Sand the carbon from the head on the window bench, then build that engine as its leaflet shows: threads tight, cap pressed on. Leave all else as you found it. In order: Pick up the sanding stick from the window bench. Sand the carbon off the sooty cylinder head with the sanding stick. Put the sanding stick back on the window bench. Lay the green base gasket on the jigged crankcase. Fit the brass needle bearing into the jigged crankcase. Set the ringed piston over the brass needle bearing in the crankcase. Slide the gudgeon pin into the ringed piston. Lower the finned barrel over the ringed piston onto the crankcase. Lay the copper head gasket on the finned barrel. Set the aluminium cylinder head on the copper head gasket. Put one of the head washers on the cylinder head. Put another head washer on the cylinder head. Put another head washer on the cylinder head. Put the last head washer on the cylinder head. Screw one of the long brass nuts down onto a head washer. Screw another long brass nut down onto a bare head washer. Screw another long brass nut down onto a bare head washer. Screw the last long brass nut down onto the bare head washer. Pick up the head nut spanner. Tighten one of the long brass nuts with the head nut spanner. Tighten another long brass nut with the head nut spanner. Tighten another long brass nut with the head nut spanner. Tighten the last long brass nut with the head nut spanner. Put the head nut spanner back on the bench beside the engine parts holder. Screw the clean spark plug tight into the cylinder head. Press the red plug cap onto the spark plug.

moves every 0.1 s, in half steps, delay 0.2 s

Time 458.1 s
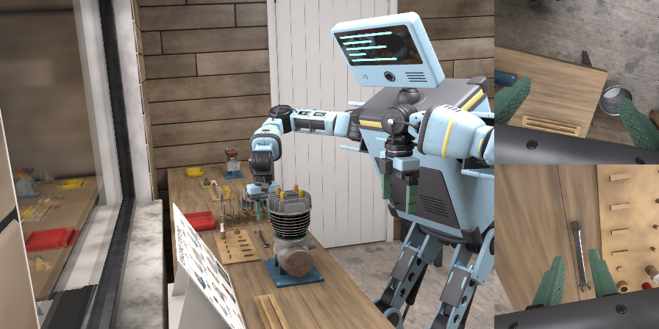C513 R508640641500600500403499476030e532559710 L591593524501600501520500402110e648554474

R500522500
R500506500
hold
hold
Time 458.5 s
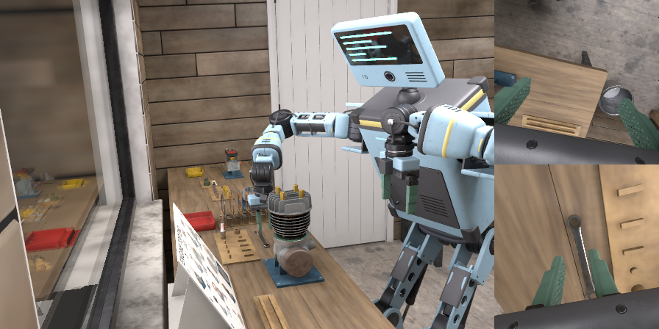C513 R508650644500600500402500482030e533563710 L591593524501600501520500402110e648554474

hold
R496526498500500500497
R495554496500502500500
R496556498e491528484
R497542500
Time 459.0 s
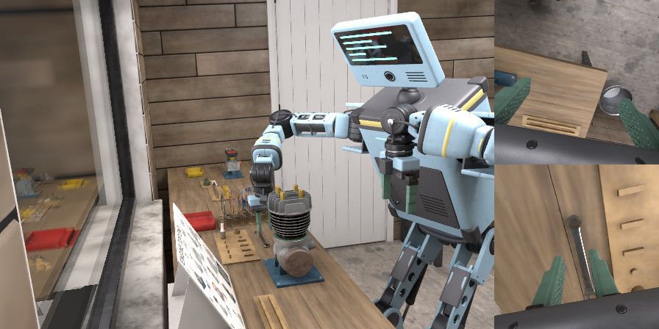C513 R508652644500600500402500482028e532564710 L591593524501600501520500402110e648554474

R500532500
R499524498500500500500
R500516500
hold
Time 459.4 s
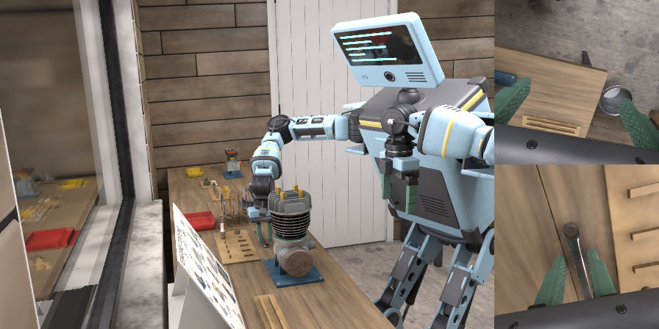C513 R507662644500600500402500483027e530569707 L591593524501600501520500402110e648554474

hold
hold
hold
R500500500500500500473
hold
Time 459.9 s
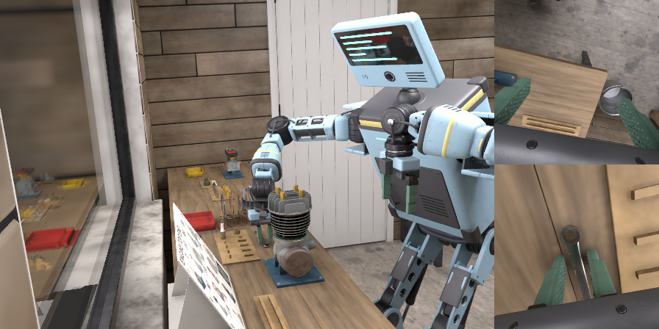C513 R507664644500600500402500483027e530569706 L591593524501600501520500402110e648554474

hold
hold
R500502500
hold
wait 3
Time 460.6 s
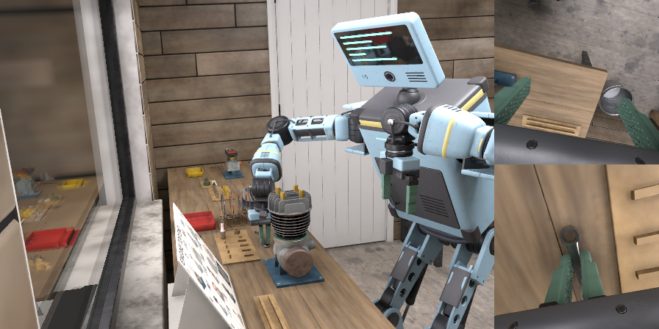C513 R507664644500600500402500483012e530569706 L591593524501600501520500402110e648554474

hold
R498470497500494500500 L476508485
R494440489500482500500 L451518469
R487432467502446499500 L434526460
R482440446502408499500e479474466 L426530453
R476444435499390498500e474474452 L430530455
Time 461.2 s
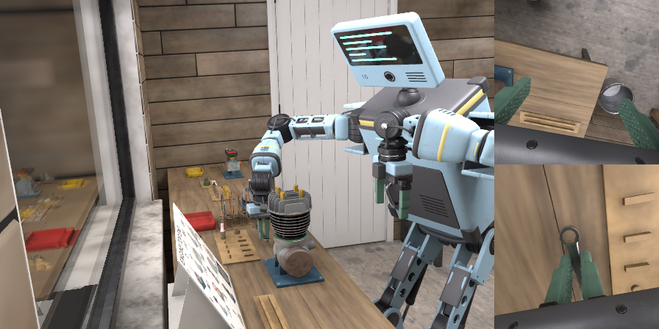C513 R506655642499600500404499471012e531567707 L584596519501600501520501402110e646555475

R474444437500388497500e476476453 L440524460
R476442438500390500500e477478447 L453518471
R475446441500390500500e481480452 L464514479
R475446441500390500500e482482451 L480508487
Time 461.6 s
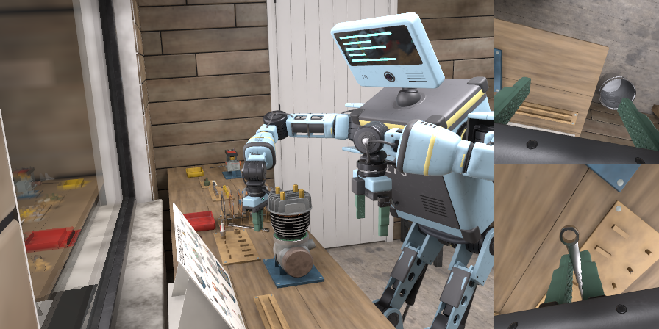C513 R501643628500600500456500410012e526562698 L570601510502600501520501402110e638559477

R475446441500390500500e483480445
R475444441500392500500e486478445
R474446439500392500500e489480446
R475448441500392500500e490482444
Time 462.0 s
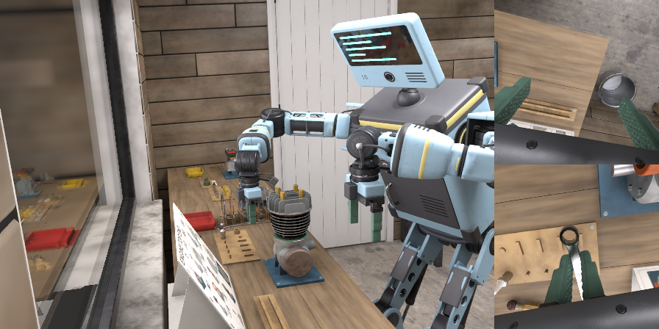C513 R496630615500600500537500407012e522558687 L566603508501600501520501402110e635560478

R477446440500390500500e493482445
R480448440500392500500e495488444
R480448440500396500500e497488440
R481450439499396498500e499488436
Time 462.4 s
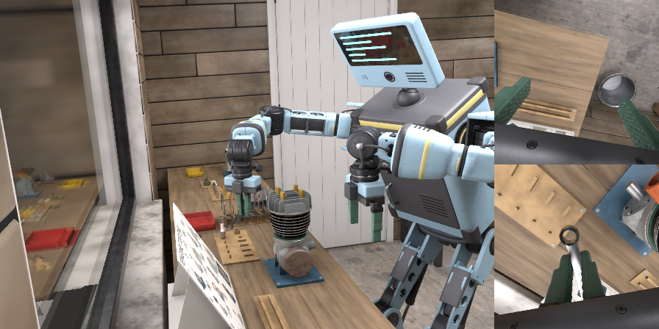C513 R491618602500600500594500465012e520554674 L566603508501600501520501402110e636560478

R483452438499396498500e502488433
R486452438500396500500e506486432
R487450437498396501500
R490452437498396501500
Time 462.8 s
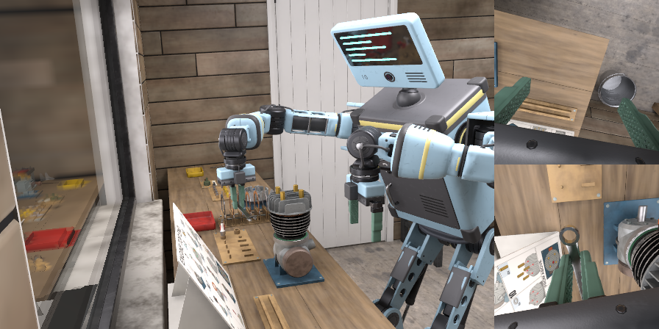C513 R487607589501600500591499542012e519551660 L566603508501600501520501402110e636560478

R496458435500396500500
R502460436500400500500e522486423
R509464436499400498500e527484424 L500500500
R516468435497402500500
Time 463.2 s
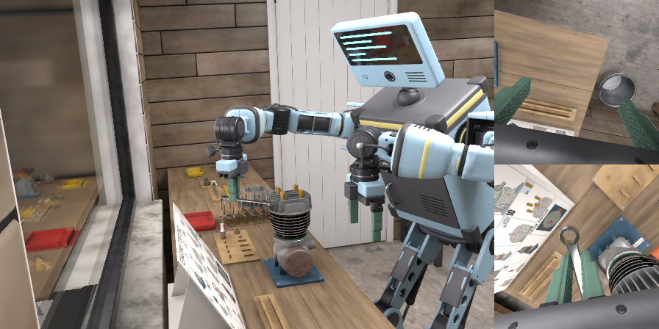C513 R486597574500600501534499594012e522549643 L566603508501600501520501402110e636559478

R519474443498416501500
R516484458500434500500
R511490474500460500500
R504498492500486500500
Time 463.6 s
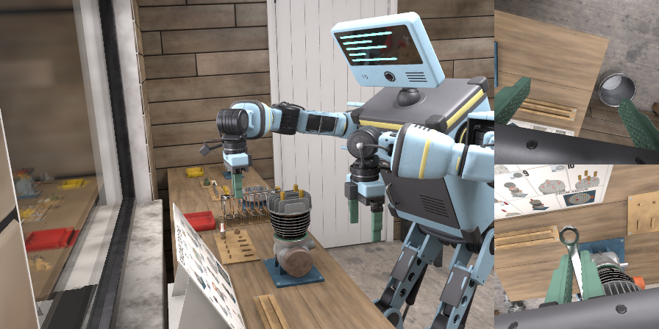C513 R489591561500600500468500595012e528547628 L566603508501600501520501402110e636559478

hold
hold
R504516499500498497500
R507530500502496496500
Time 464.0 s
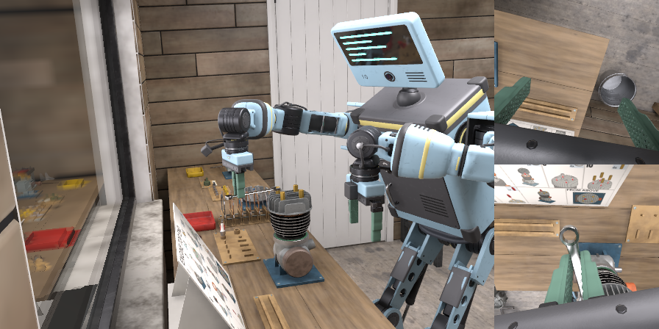C513 R490590560500600500457500590012e530547624 L566603508501600501520501402110e636559478

R507534500
R506526501500498497500
R503514500
hold
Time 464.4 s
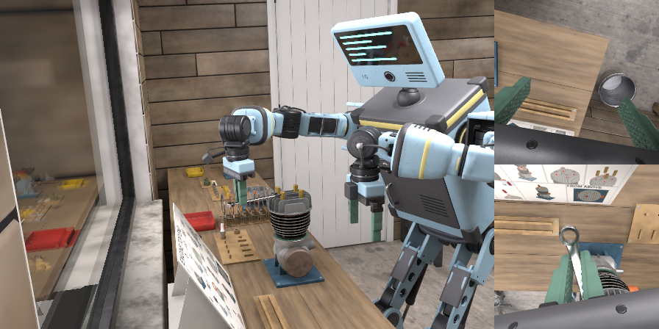C513 R491596559502600501456500590012e529550624 L566603508501600501520501402110e636559478

hold
hold
R505502506503502500500
R508502511
R508500511500502500500
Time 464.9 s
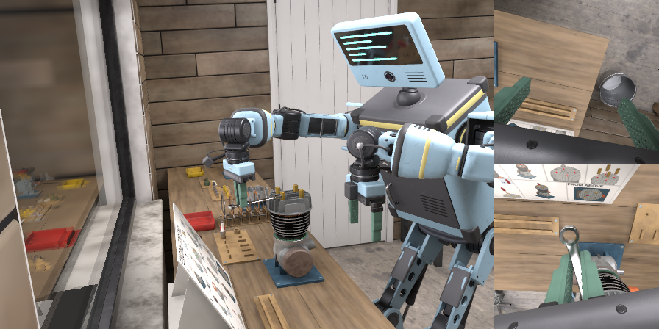C513 R491597559503600501455500589012e529551625 L566603508501600501520501402110e636559478

R506498508
R500500507
R498500507
R497500510502504499500
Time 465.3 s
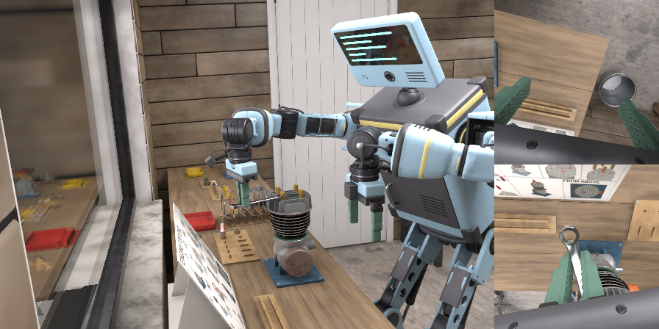C513 R493597561502600502457499590012e527551628 L566603508501600501520501402110e636559478

R497500512502506499500e498492514
R500500510 Le500496500
hold
R498494501
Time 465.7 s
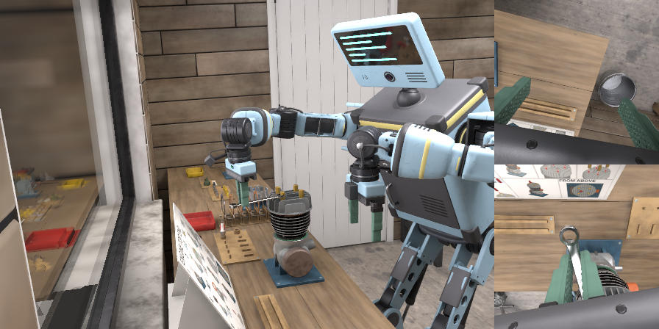C513 R492598563503600502460500592012e526550630 L566603508501600501520501402110e635560478

hold
R500502503
R502500509500504503500
R504500515500508503500
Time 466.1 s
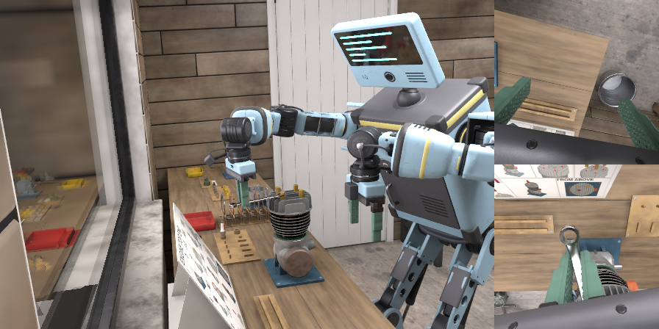C513 R492597564503600502460500592012e527549630 L566603508501600501520501402110e636559478

R506500518500508500500
R505498519502512499500
R496498531500528500500
R490500546500544500500
